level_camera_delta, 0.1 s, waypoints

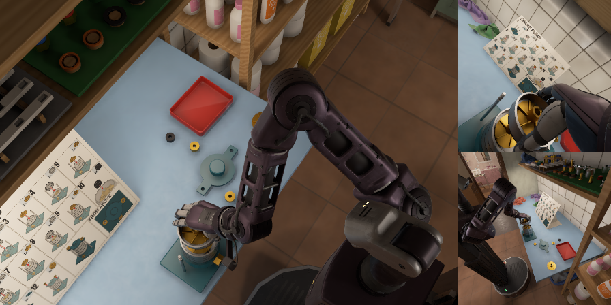R -60 1110 305, -8 100 3, -91 -9 40, 81, tips 12 -5 104, 20 94 102, 3 92 105, -12 88 102, -23 83 88. Base. Camera 1305, 1 91 41, 100 -1 0

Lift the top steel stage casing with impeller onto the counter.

R479481548499500497489t501538500i497475505m501483501r502493502l499501499 B500500500
